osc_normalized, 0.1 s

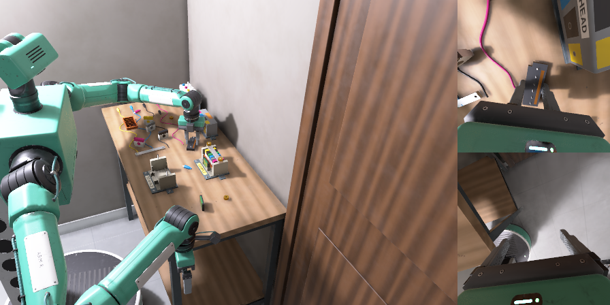R 440 -405 32, 0 0 -100, 0 -100 0, 110. L 597 304 17, 1 1 -100, 94 -35 0, 35. Base. Camera 353 -1123 961, 23 79 -57, 97 -26 3

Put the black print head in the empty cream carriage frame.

[0.000, 0.000, 0.000, 0.000, 0.000, 0.000, -1.00, 0.002, -0.006, 0.081, 0.000, 0.000, 0.000, 1.00, 0.000, 0.000, 0.000]
